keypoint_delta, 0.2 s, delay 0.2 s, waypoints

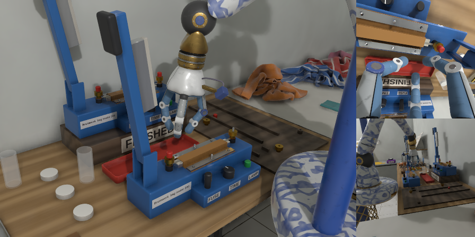R 13 383 748, -13 99 -7, -91 -15 -39, 32, tips 0 -25 146, 21 12 146, -21 12 147. Base. Camera 528, 1 43 90, 100 -3 0

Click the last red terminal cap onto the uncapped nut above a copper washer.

R533519578500501480486499551i501500500m499500500 B500500500
